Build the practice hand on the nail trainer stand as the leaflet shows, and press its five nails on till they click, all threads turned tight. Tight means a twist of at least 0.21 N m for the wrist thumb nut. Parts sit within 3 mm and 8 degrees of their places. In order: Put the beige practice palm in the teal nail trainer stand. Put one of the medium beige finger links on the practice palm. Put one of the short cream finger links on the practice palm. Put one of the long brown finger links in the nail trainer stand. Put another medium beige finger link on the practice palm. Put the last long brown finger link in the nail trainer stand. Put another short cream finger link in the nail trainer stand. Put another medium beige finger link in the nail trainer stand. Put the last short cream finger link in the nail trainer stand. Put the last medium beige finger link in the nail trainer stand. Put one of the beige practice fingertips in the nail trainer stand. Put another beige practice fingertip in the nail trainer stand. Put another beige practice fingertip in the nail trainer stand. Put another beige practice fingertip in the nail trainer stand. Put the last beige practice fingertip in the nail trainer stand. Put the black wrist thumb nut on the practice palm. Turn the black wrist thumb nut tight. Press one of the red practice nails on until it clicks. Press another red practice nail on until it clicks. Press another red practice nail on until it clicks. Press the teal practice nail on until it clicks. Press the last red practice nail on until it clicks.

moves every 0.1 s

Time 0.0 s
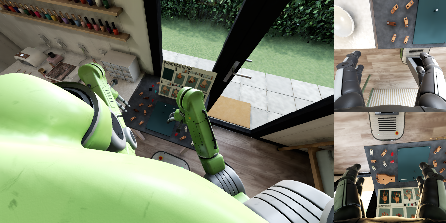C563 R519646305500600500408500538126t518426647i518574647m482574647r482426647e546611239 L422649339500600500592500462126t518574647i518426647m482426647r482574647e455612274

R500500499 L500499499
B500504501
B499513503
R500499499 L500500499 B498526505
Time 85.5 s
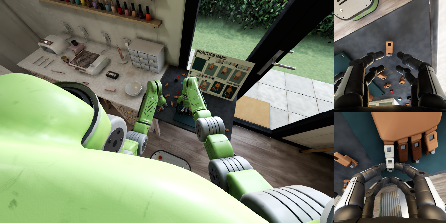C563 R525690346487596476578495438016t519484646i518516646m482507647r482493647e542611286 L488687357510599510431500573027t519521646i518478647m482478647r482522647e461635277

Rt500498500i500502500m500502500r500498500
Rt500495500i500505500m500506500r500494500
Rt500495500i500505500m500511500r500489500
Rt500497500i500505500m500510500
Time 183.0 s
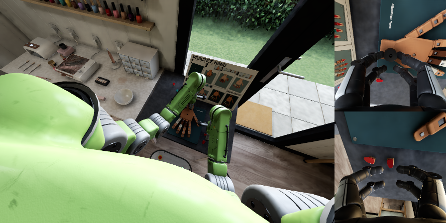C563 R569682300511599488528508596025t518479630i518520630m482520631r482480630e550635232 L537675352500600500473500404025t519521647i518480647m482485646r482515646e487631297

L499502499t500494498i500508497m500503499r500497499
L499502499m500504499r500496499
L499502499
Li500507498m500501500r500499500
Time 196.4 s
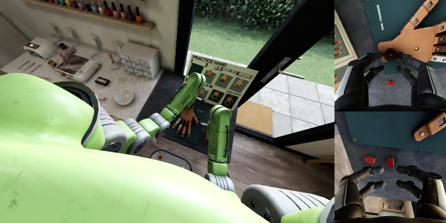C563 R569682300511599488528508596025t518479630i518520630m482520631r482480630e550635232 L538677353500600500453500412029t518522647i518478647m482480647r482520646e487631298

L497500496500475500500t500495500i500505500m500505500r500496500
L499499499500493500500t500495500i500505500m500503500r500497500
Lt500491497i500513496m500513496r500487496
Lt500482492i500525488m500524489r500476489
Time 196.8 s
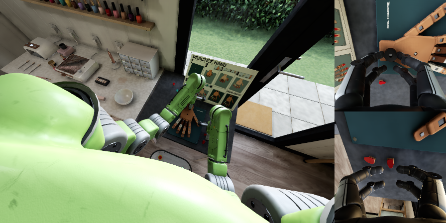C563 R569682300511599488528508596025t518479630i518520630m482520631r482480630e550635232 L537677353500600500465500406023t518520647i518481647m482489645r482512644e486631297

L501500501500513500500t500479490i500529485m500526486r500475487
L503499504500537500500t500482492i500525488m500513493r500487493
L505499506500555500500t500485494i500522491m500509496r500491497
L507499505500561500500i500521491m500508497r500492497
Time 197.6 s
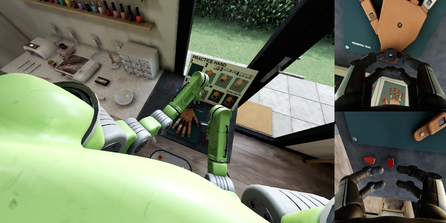C563 R569682300511599488528508596025t518479630i518520630m482520631r482480630e550635232 L542677355500600500402500521022t519519646i518481646m482494642r482506642e490627300

L508499495500562499500i500519492m500507497
L507499494500563499500t500486495i500520492r500493497
L505499492500563500500
L504499491500562500500
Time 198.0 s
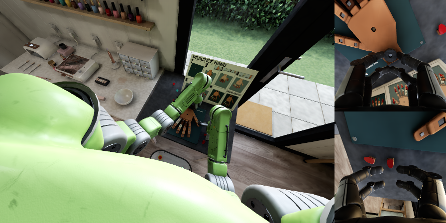C563 R569682300511599488528508596025t518479630i518520630m482520631r482480630e550635232 L545677353500600500455500589022t519519646i518481646m482494642r482506642e491626299

L502499490500562500500
L500499490500562500500
L497499490500562500500t500487495i500519493m500506497r500494497
L495499491500562500500
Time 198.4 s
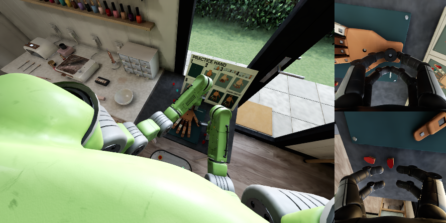C563 R569682300511599488528508596025t518479630i518520630m482520631r482480630e550635232 L546677349500600500540500592022t519519646i518481646m482494642r482506642e490625297

L494499492500562500500
L492499493500562500500
L491499495500562500500
L490499497500563500500
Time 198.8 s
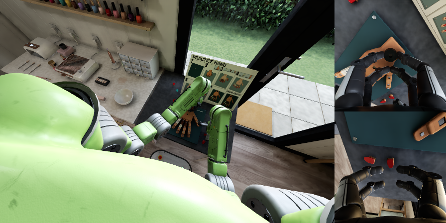C563 R569682300511599488528508596025t518479630i518520630m482520631r482480630e550635233 L543677347500600500596500527022t519519646i518481646m482494642r482506642e487625294

L490499499500563500500i500518493r500495498
L490499501500562500500
L490499503500562500500
L491499505500562500500
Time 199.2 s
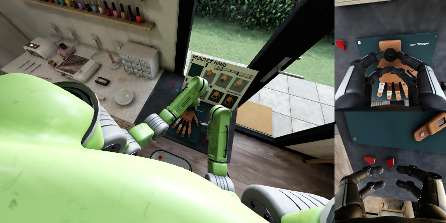C563 R569682300511599488528508596025t518479630i518520630m482520631r482480630e550635233 L539677347500600500582500443023t519519646i518481646m482494642r482506642e485623293

L493499507500562500500t500494498i500509497m500503499r500497499
L495499508500563500500t500499500i500500501m500501500r500499500
L496499506500549500500t500501500i500499500m500499500r500501500
L498499503500526500500t500501500i500498500m500498500r500502500
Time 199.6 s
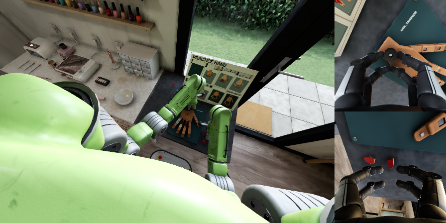C563 R569682300511599488528508596025t518479630i518520630m482520631r482480630e550635233 L537677350500600500520500402026t519521647i518479647m482493643r482507643e484620294

Lt500502500i500498500m500498500r500502500
Lt500502500i500497500m500497500r500503500
Lt500506500i500494500m500487502r500512502
Li500496500m500485503r500514503
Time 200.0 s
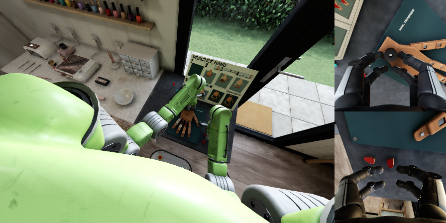C563 R569682300511599488528508596025t518479630i518520630m482520631r482480630e550635232 L537677350500600500518500402035t519526647i518475647m482485644r482515644e484620294

Lt499502500m500487503r500513503
L500500499m500492502r500508502
L501500497500487499500r500505501
L502500494500463499500
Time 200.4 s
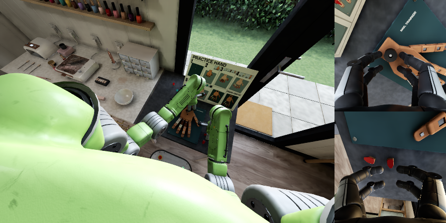C563 R569682300511599488528508596025t518479630i518520630m482520631r482480630e550635232 L537677350500600500530500405037t518527647i518474647m482475646r482525646e484620294

L503499492500445500500
L505499492500439500500
L507499494500438500500m500499501
L508500495500438500500
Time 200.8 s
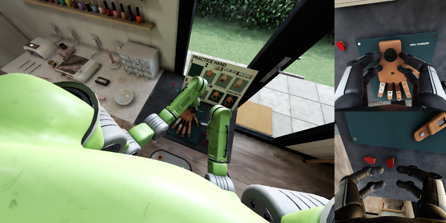C563 R569682300511599488528508596025t518479630i518520630m482520631r482480630e550635233 L540677347500600500592500461037t518527647i518474647m482474647r482526646e485623293

L509499497500438500500m500499500
L508499499500438500500
L508499502500438500500
L508499503500438500500
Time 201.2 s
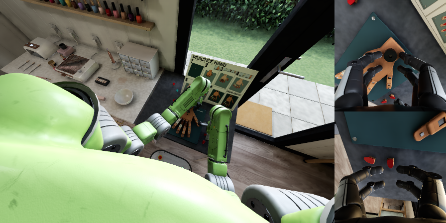C563 R569682300511599488528508596025t518479630i518520630m482520631r482480630e550635232 L544677347500600500589500546037t518527647i518474647m482473647r482526646e487625294

L507499505500438500500
L506499506500438500500
L503500507500438500500
L501500508500438500500
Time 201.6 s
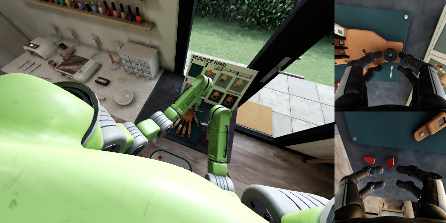C563 R569682300511599488528508596025t518479630i518520630m482520631r482480630e550635232 L546677350500600500521500598037t518527647i518474647m482473647r482526646e490625297

L500499509500438500500
L498499509500438500500
L496499508500438500500
L494499507501438500500
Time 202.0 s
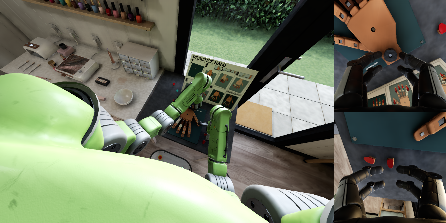C563 R569682300511599488528508596025t518479630i518520630m482520631r482480630e550635232 L545677354500600500438500578037t518527647i518474647m482473647r482526646e491626300

L492499506501438500500
L491499504500438500500
L490499502500438500500
L490499500500438500500
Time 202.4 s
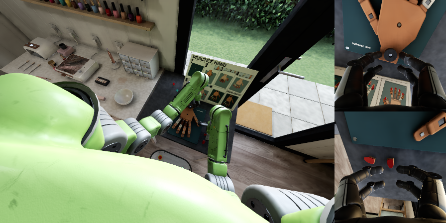C563 R569682300511599488528508596025t518479630i518520630m482520631r482480630e550635232 L542677355500600500400500502037t518527647i518474647m482473647r482526646e490627300

L490500498500439500500
L491500496500438500500
L491500494500438500500t500494500i500506500m500506500r500495501
L493499493500438500500m500510500r500491501
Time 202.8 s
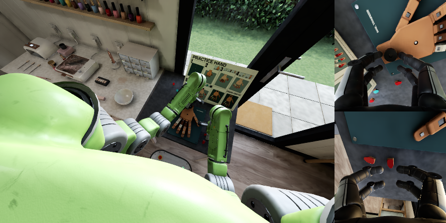C563 R569682300511599488528508596025t518479630i518520630m482520631r482480630e550635232 L538677354500600500435500424031t518523647i518477647m482476647r482524647e487630299

L495499493500451500500t500494500m500505500r500495500
L497500495500475500500t500494500i500506500m500505500r500494500
L499500498500493500500t500494498i500508497m500507498r500492497
Lt500486494i500521491m500519492r500480491
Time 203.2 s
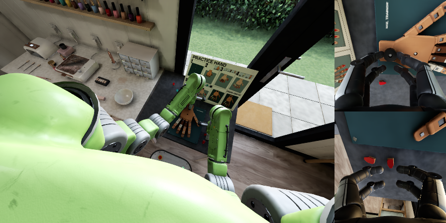C563 R569682300511599488528508596025t518479630i518520630m482520631r482480630e550635233 L537677353500600500463500407024t518520647i518480647m482485646r482514645e486631297

Lt500479490i500530485m500527486r500473486
L500499501500513500500t500483492i500525489m500516492r500484492
L502499504500537500500t501484494i500522491m500508497r500492497
L505499506500555500500t501486494m500507497r500493497
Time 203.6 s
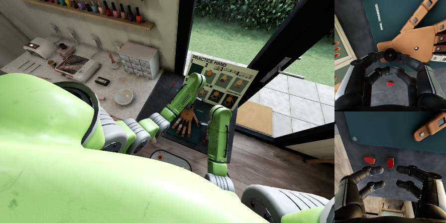C563 R569682300511599488528508596025t518479630i518520630m482520631r482480630e550635232 L538678354500600500435500424022t519519646i518481646m482494642r482505641e487631298

L507499506500561500500t500486494r500493497
L508499504500562499500i500521491
L509499502500562499500i500521492m500507497r500494497
L509499499501562500500
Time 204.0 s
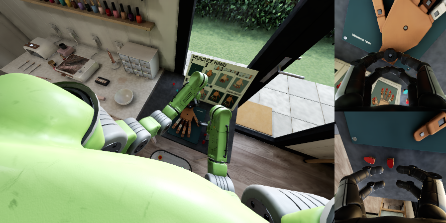C563 R569682300511599488528508596025t518479630i518520630m482520631r482480630e550635232 L542678356500600499400500501022t518519646i518481646m482493642r482505641e489628300

L509498497501562500500
L508499496500562500500
L507499494500562500500
L505499492500562500500
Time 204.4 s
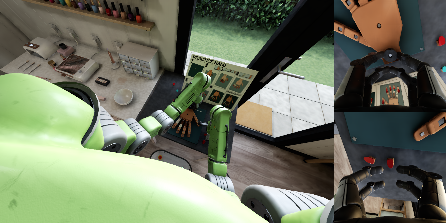C563 R569682300511599488528508596025t518479630i518520630m482520631r482480630e550635232 L545678354500600500437500578022t518519646i518481646m482493642r482505641e491626300

L504499491500562500500
L502499491500562500500
L500499490500562500500
L498499490500562500500
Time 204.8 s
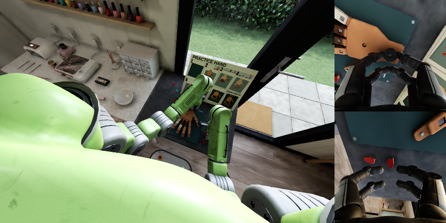C563 R569682300511599488528508596025t518479630i518520630m482520631r482480630e550635232 L546678350500600500520500598022t518519646i518481646m482493642r482505641e491625298

L496499491500562500500
L494499492500562500500
L492499493500562500500
L491499495500563500500
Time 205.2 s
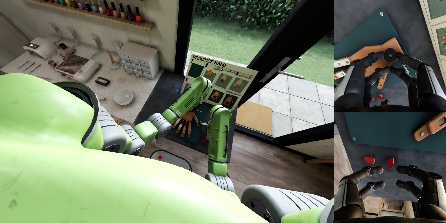C563 R569682300511599488528508596025t518479630i518520630m482520631r482480630e550635232 L544678347500600500588500547022t518519646i518481646m482493642r482505641e488625295

L490499497500563500500
L490499499500562500500i501522491r500493497
L490499501500562500500
L491499503500562500500
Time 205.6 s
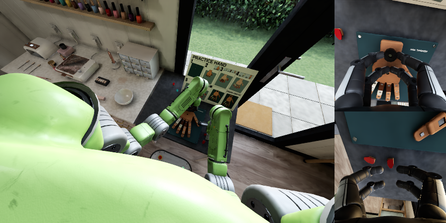C563 R569682300511599488528508596025t518479630i518520630m482520631r482480630e550635233 L540678347500600500592500461022t518519646i518481646m482493642r482505642e485624293

L492499505500562500500
L493499506500562500500t500493497i500511496m500504498r500496498
L494499508500562500500t501500500i500501500m500501500r500499500
L496499507500549500500t500501500i500499500m500499500r500501500
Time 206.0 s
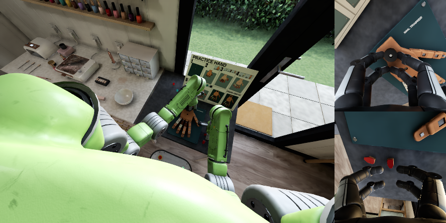C563 R569682300511599488528508596025t518479630i518520630m482520631r482480630e550635233 L537678350500600500531500405025t519521647i518481646m482493642r482506642e484621294

L498499503500526500500t500501500i500498500m500498500r500502500
Lt499501500i500497500m500498500r500502500
Lt500502500i500497500m500497500r500503500
Lt500506500i500494500m500488502r500513503
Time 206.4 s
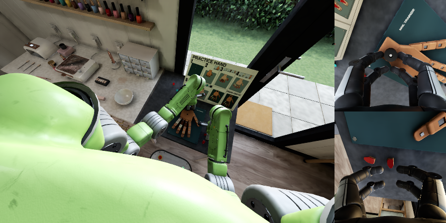C563 R569682300511599488528508596025t518479630i518520630m482520631r482480630e550635232 L537678350500600500518500402030t518523647i518477646m482490643r482509642e484620294

Lt500505500i500496500m500486503r500515504
Lt500502500m500488503r500514503
Lm500492502r500508502
L501499498500487500500r500505501
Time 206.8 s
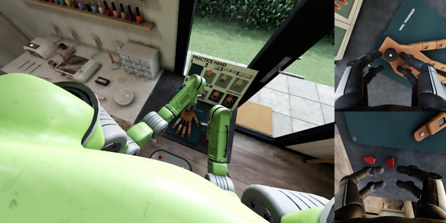C563 R569682300511599488528508596025t519479630i518520630m482520631r482480630e550635232 L537678350500600500519500402037t518527647i518474647m482476646r482524646e484620294

L502499494500464500500
L504499492501447500500
L505500492501441500500
L506500494500440500500
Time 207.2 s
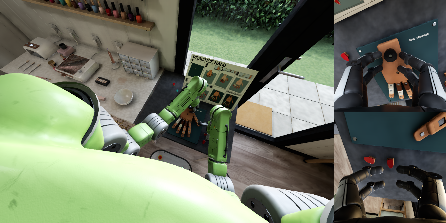C563 R569682300511599488528508596025t518479630i518520630m482520631r482480630e550635233 L539678348500600500580500440037t518527647i518474647m482475646r482526646e485622293

L507500495500439499500
L508499497500439499500
L509499498500439500500
L509499501500440500500
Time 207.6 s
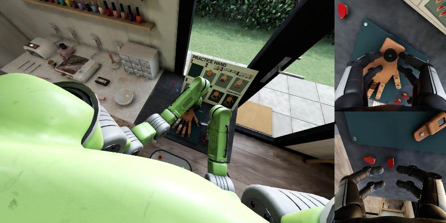C563 R569682300511599488528508596025t518479630i518520630m482520631r482480630e550635232 L543678347500600500598500522037t518527647i518474647m482474646r482526646e487625294

L508499503500440500500
L506499504500440500500
L506499506500439500500
L504500507500439500500
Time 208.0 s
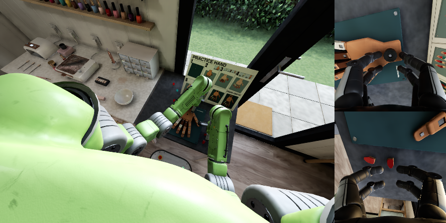C563 R569682300511599488528508596025t518479630i518520630m482520631r482480630e550635232 L546678349500600500547500588037t518527647i518474647m482474646r482526646e490625296

L502499508500440500500
L500499508500440500500
L499499509501439500500
L496499508500439500500
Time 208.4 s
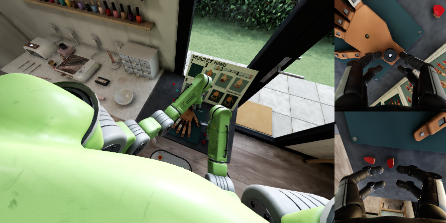C563 R569682300511599488528508596025t518479630i518520630m482520631r482480630e550635232 L546678353500600500464500593037t518527647i518474647m482474646r482526646e491626299

L495499507500440500500
L493499506500440500500
L492500505500440500500
L491499503501439500500
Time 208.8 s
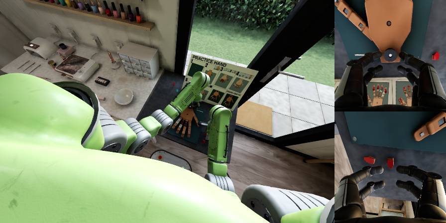C563 R569682300511599488528508596025t518479630i518520630m482520631r482480630e550635232 L543678355500600500406500534037t518527647i518474647m482474646r482526646e491627300

L490499501500439500500
L490499498500440500500
L490500497500440500500
L491500496500440500500t500495500i500505500m500504500r500496500
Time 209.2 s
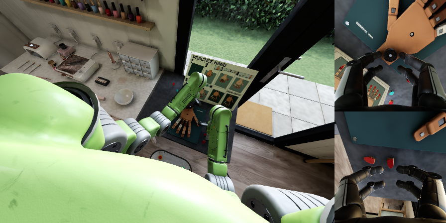C563 R569682300511599488528508596025t519479630i518520630m482520631r482480630e550635232 L539678355500600500413500451037t518526647i518474647m482475646r482526646e488629299

L492500494500440500500m500509500
L495499494500452500500t500495500i500505500m500504500r500496500
L497499496500475500500t500495500i500505500m500504500r500496500
Lt500495500i500505500m500503500r500496500
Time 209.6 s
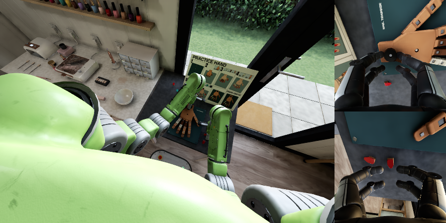C563 R569682300511599488528508596025t518479630i518520630m482520631r482480630e550635232 L538678353500600500450500413025t518521647i518479647m482481646r482521646e487631298

Lt500500499i500501500r500496501
L500500500500500500500t500494498i500507498m500505499r500495499
Lt500485494i500520492m500517493r500483493
Lt500477490i500530485m500527486r500473486
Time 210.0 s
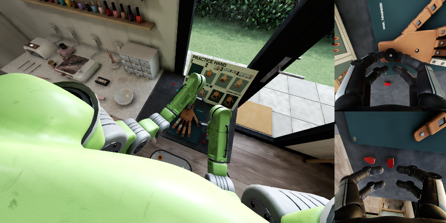C563 R569682300511599488528508596025t518479630i518520630m482520631r482480630e550635232 L538678353500600500451500413023t518520647i518482646m482492642r482509643e487631298

L501499501500513500500t500471486i500537479m500530482r500470482
L503499503500536500500t500471485i500538478
L506499505500554500500t500470485i500539477m500523486r500476485
L508499504500561500500i500540477
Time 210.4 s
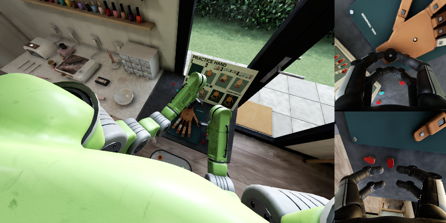C563 R569682300511599488528508596025t518479630i518520630m482520631r482480630e550635232 L539678355500600500413499451021t518519646i518482646m482496641r482506641e488630299

L508498502500562500500
L509498501500562499500
L509499499500561499500
L508499496500561499500
